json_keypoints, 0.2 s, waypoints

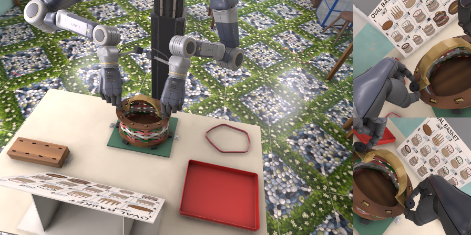R 416 -88 153, -1 1 -100, 96 29 0, 14, tips 15 27 124, 15 68 125, 7 44 66, -9 40 58, -22 39 53. L 418 94 154, 0 0 -100, -100 6 0, 14, tips 14 -26 124, 16 -67 125, 6 -44 64, -10 -42 57, -22 -42 51. Base. Camera 977 170 813, -63 -5 -77, -16 98 7
{"right": {"points": [416.5, -89.4, 273.2, 399.5, -93.3, 153.2, 432.0, -83.3, 153.1], "thumb": [15.3, 26.6, 124.0], "index": [15.3, 67.7, 125.3], "middle": [6.9, 43.6, 66.3], "ring": [-9.5, 40.1, 58.4], "little": [-21.5, 39.3, 53.0]}, "left": {"points": [418.5, 93.4, 274.1, 401.5, 94.8, 154.1, 435.2, 92.7, 154.1], "thumb": [14.3, -26.5, 124.3], "index": [15.9, -66.5, 124.9], "middle": [6.3, -43.9, 63.9], "ring": [-10.4, -42.3, 56.6], "little": [-21.9, -41.7, 51.0]}, "base": [0.0, 0.0, 0.000]}

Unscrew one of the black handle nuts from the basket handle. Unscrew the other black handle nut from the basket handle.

{"right": {"points": [417.9, -87.7, 272.8, 401.4, -84.9, 152.9, 433.6, -90.1, 152.8], "thumb": [15.7, 27.0, 123.9], "index": [15.2, 66.5, 125.3], "middle": [6.9, 43.6, 67.9], "ring": [-9.5, 40.1, 59.9], "little": [-21.4, 39.3, 54.1]}, "left": {"points": [419.2, 95.2, 273.4, 404.3, 103.6, 153.4, 433.7, 86.7, 153.4], "thumb": [14.0, -26.6, 124.2], "index": [16.0, -66.2, 124.8], "middle": [6.3, -43.9, 67.9], "ring": [-10.4, -41.8, 58.6], "little": [-22.0, -41.2, 53.0]}}
